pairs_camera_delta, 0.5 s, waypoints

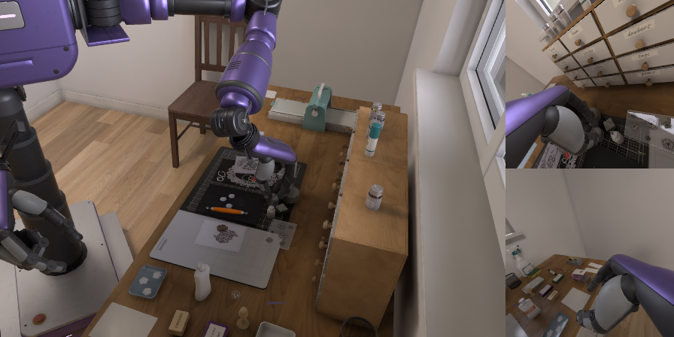R -452 196 971, 71 57 42, -6 64 -77, 37, tips 27 38 218, 26 126 219, 11 76 130, -17 70 116, -37 68 104. L 70 78 1349, -3 79 61, -87 28 -41, 13, tips 26 -64 217, 42 -102 220, 11 -103 219, -17 -70 115, -37 -68 104. Camera 1684, 4 -79 -61

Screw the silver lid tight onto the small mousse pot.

R: position x=+1 y=+0 z=+0 rotation rx=-0.1 ry=+0.0 rz=+0.1 grip=+1 thumb thumb_x=+0 thumb_y=+0 thumb_z=+0 index index_x=+0 index_y=+0 index_z=+0 middle middle_x=+0 middle_y=+0 middle_z=+0 ring ring_x=+0 ring_y=+0 ring_z=+0 little little_x=+0 little_y=+0 little_z=+0 | L: position x=+0 y=+9 z=+9 rotation rx=-1.8 ry=+38.8 rz=+30.3 grip=+2 thumb thumb_x=+0 thumb_y=+3 thumb_z=+1 index index_x=+0 index_y=+0 index_z=+0 middle middle_x=+0 middle_y=+1 middle_z=+0 ring ring_x=+0 ring_y=+0 ring_z=-1 little little_x=+1 little_y=+0 little_z=+0
